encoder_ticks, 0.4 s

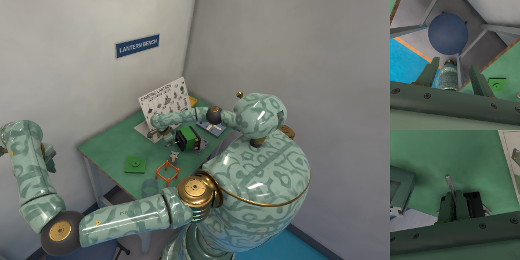R joints 86 -9 -109 44 128 -117 15, 508 -46 46, -17 -40 -90, 97 -21 -9, 6. L joints 87 75 -65 80 132 -131 -87, 457 547 254, 0 0 -100, 67 -74 0, 58. Torso joints 324. Base. Camera -75 497 923, 47 -57 -67, -63 -75 20
3024,1947,808,2553,3502,717,2222,6,3041,2900,1304,2956,3550,562,1061,58,324,0,0,2048

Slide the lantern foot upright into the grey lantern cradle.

3032,1965,812,2587,3499,729,2229,0,3041,2900,1304,2957,3550,562,1062,58,324,0,0,2048
